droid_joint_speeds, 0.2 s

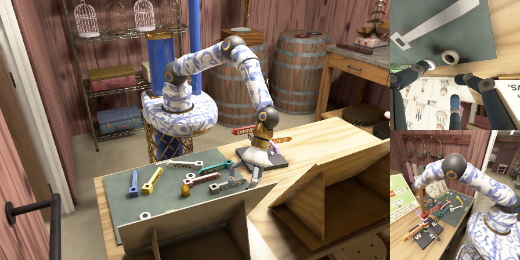R joints -35 58 -33 79 -3 40 -17, 659 29 60, 25 -44 -86, 81 58 -6, 54, tips 0 -56 146, 7 4 145, -35 20 147. Torso joints 589. Base. Camera 1335 -412 731, -82 32 -48, 38 92 -4

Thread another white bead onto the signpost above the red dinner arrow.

[0.00, 0.00, 0.00, 0.00, 0.00, 0.00, 0.00, 0.64, 0.000, 0.000, 0.000, 0.000, 0.000, 0.000, 0.000, 0.000, 0.000, 0.000, 0.000, 0.000, 0.00]
